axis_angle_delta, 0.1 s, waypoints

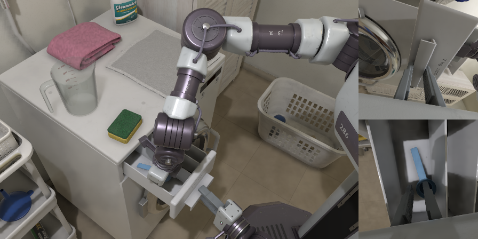R 535 -159 22, 9 -19 -98, -59 -80 10, 23. L 423 -105 14, 54 -84 0, 0 0 100, 24. Camera 596 305 860, -14 -62 -77, -99 16 5

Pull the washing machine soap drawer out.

right position: 0.1 -0.1 -0.9; rotation: 0.27 -0.94 0.21 0.2
left position: 0.3 0.1 -0.1; rotation: 0.06 -0.97 -0.22 0.3; gripper: 0.1
